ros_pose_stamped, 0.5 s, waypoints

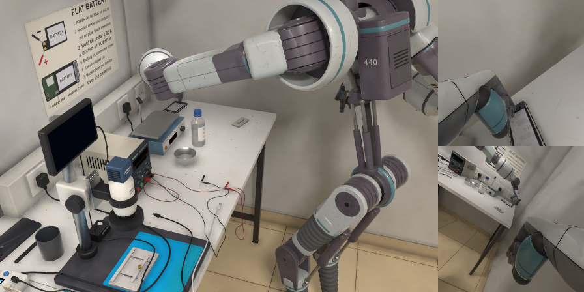R 255 -387 76, 23 13 -97, 84 47 26, 0, tips 29 54 100, 26 60 154, 8 54 93. L 870 29 32, 0 0 -100, -43 90 0, 0, tips 30 -55 100, 26 -61 154, 8 -55 93. Base. Camera -591 1029 872, 64 -55 -53, -65 -76 0
right_pose: {position: {x: 0.2547, y: -0.3870, z: 0.0758}, orientation: {x: 0.501, y: 0.856, z: 0.113, w: 0.066}}
right_gripper: {position: 0.0000}
right_thumb: {thumb_x: 0.0292, thumb_y: 0.0543, thumb_z: 0.0998}
right_index: {index_x: 0.0258, index_y: 0.0596, index_z: 0.1536}
right_middle: {middle_x: 0.0085, middle_y: 0.0542, middle_z: 0.0930}
left_pose: {position: {x: 0.8698, y: 0.0289, z: 0.0315}, orientation: {x: -0.222, y: 0.975, z: 0.001, w: 0.003}}
left_gripper: {position: 0.0000}
left_thumb: {thumb_x: 0.0299, thumb_y: -0.0546, thumb_z: 0.1000}
left_index: {index_x: 0.0256, index_y: -0.0606, index_z: 0.1539}
left_middle: {middle_x: 0.0082, middle_y: -0.0545, middle_z: 0.0928}
base: {forward: 0.0000, left: 0.0000, turn_left: 0.000}

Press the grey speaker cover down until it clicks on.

right_thumb: {thumb_x: 0.0293, thumb_y: 0.0549, thumb_z: 0.0992}
right_index: {index_x: 0.0251, index_y: 0.0599, index_z: 0.1537}
right_middle: {middle_x: 0.0084, middle_y: 0.0542, middle_z: 0.0934}
left_pose: {position: {x: 0.8700, y: 0.0297, z: 0.0243}, orientation: {x: -0.222, y: 0.975, z: 0.001, w: 0.003}}
left_thumb: {thumb_x: 0.0300, thumb_y: -0.0555, thumb_z: 0.1005}
left_index: {index_x: 0.0254, index_y: -0.0592, index_z: 0.1533}
left_middle: {middle_x: 0.0082, middle_y: -0.0545, middle_z: 0.0927}
base: {forward: 0.0000, left: -0.0001, turn_left: 0.000}
